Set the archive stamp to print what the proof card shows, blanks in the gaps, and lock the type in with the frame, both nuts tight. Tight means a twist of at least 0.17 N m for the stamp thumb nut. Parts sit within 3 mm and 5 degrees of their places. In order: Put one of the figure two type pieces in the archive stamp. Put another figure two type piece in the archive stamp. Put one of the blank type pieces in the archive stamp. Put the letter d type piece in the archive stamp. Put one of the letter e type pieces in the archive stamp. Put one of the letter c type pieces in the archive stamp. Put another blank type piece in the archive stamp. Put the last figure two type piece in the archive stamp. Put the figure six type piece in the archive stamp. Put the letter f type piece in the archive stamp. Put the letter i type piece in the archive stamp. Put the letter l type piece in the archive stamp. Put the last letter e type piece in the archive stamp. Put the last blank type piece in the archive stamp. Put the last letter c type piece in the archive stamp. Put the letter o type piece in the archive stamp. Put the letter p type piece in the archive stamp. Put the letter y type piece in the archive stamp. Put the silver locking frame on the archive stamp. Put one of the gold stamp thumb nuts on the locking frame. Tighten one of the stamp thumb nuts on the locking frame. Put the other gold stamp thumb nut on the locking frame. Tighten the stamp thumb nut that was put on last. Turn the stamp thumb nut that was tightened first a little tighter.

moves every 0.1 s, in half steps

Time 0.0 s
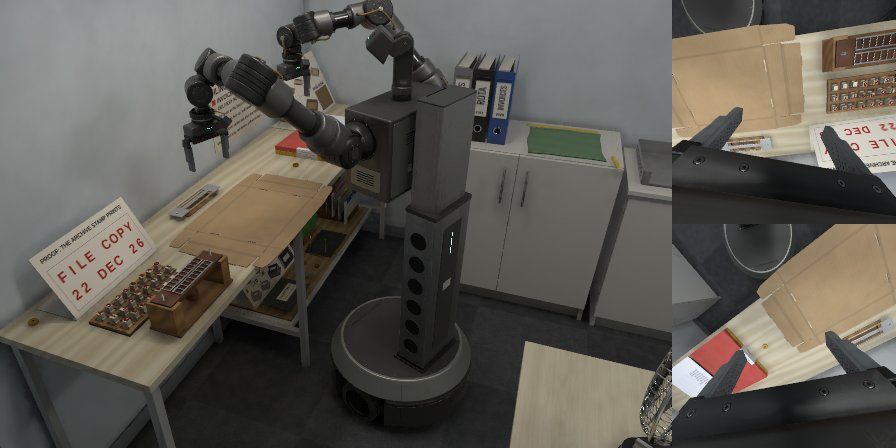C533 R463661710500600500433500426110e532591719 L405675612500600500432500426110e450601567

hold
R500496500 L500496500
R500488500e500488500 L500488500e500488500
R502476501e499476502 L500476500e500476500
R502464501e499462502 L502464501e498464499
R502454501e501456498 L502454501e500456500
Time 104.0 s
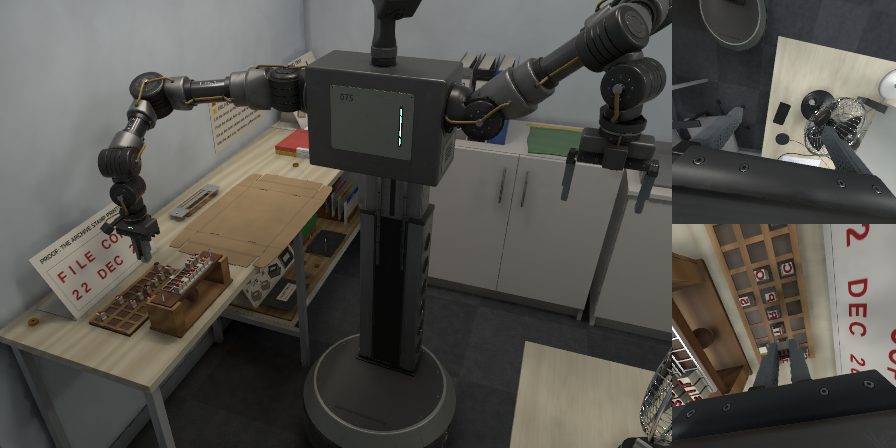C533 R365723560499600500407500537015e373623612 L618627459500600500591500459110e646553515

R592436457
R598450452e497480459
R600466451e498484442
R597494454e501494435
R584522463
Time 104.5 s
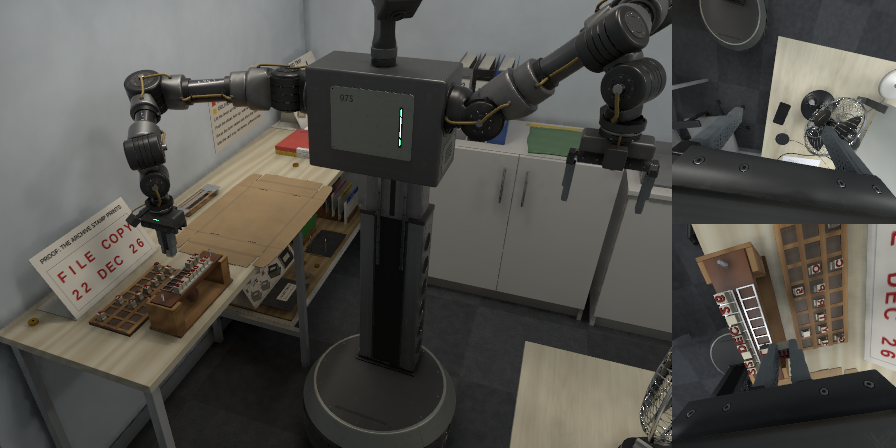C533 R388712548499600500407500537015e373619601 L618627459500600500591500459110e646553515

R554540478
R521542492
R504528501
R499512502
hold
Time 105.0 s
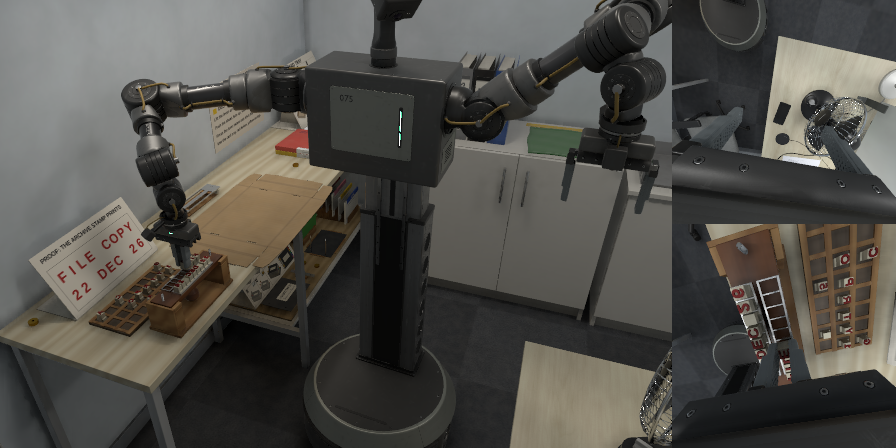C533 R395720546500600500407500537015e374623595 L618627459500600500591500459110e646553515

hold
hold
hold
R499504502
R501510504
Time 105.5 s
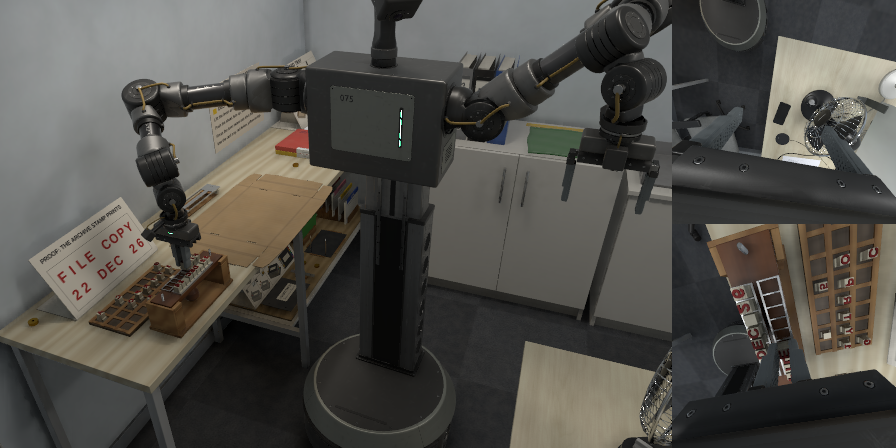C533 R395720546500600500407500537015e374623595 L618627459500600500591500459110e646553515

R501512503
R502510501
R502510501
R500512500
R500510500
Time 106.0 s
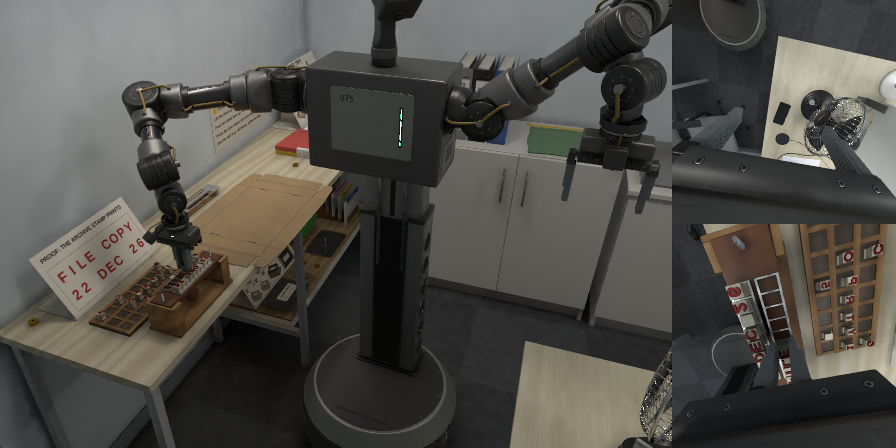C533 R395723546500600500407500537015e374625594 L618627459500600500591500459110e646553515

hold
hold
R500500500500500500514
R500500500500500500507
hold
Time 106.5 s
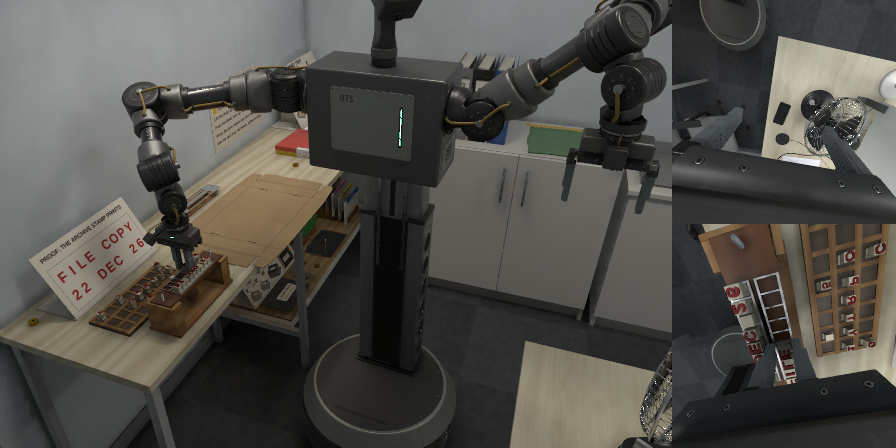C533 R395723546500600500407500537022e374625594 L618627459500600500591500459110e646553515

hold
R500498500
R499482502
R496464505500500500503
R480456521
R461462542
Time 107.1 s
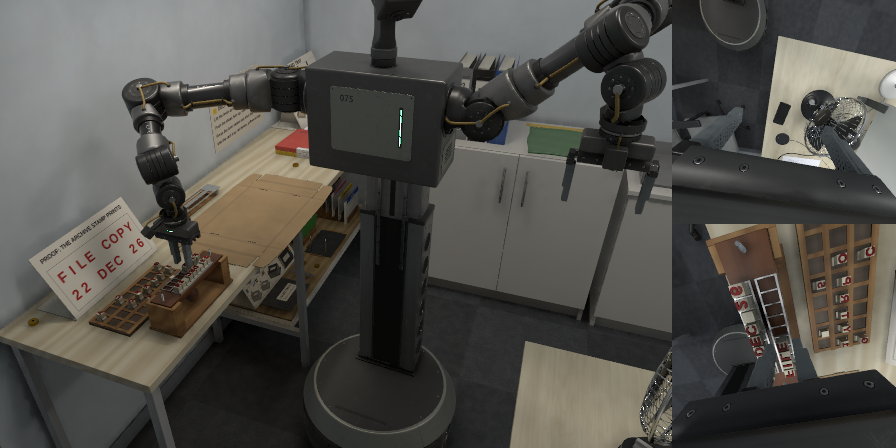C533 R394717547500600500407500537025e373622598 L618627459500600500591500459110e646553515

R442484561
R435514569
R443550559
R456578542
R475588525e501524496
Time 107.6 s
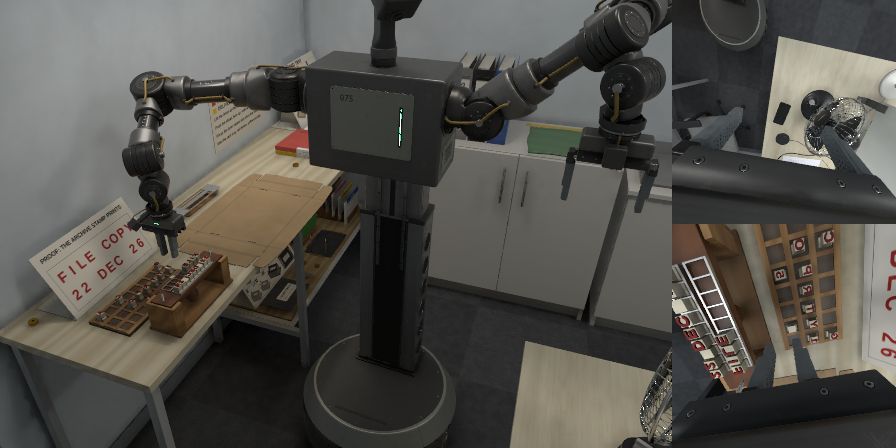C533 R381724561500600500407500537025e374624613 L618627460500600500591500459110e646553515

R487584513
R494564504497500501500
R497544503
R499522502
hold
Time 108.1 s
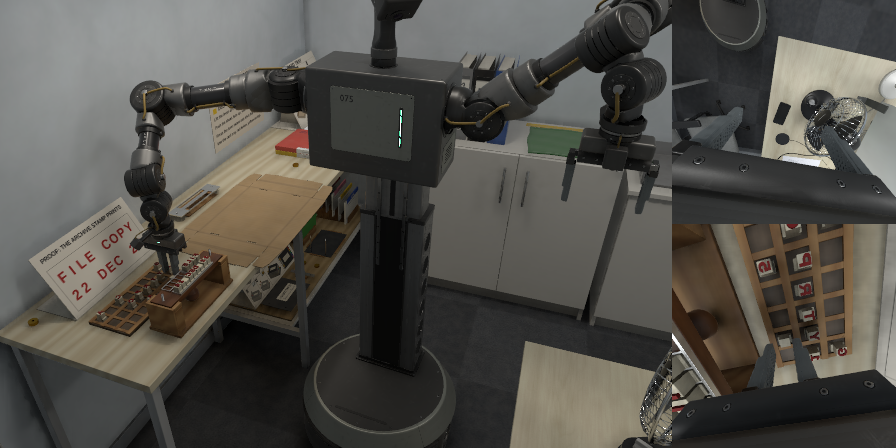C533 R379738563500600500407500537025e374629610 L618627459500600500591500459110e646553515

hold
hold
hold
R500514500
R499528502
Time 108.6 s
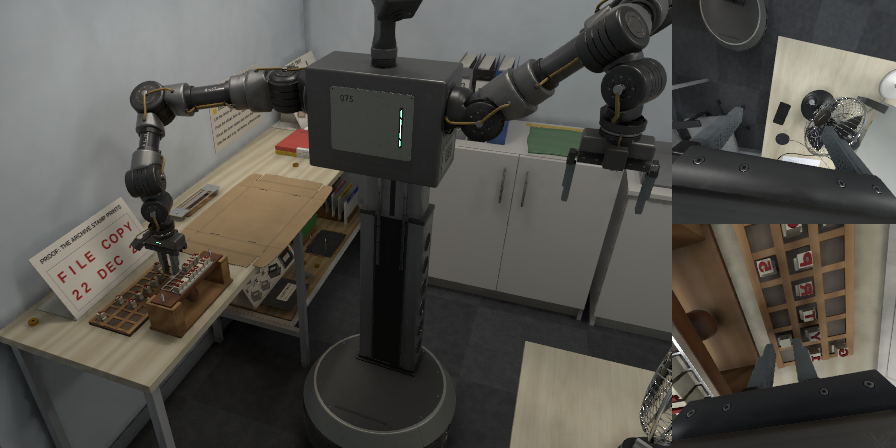C533 R379739563500600500407500537025e374629610 L618627459500600500591500459110e646553515

R499534502
R500526500
R500518500
R500508500
hold
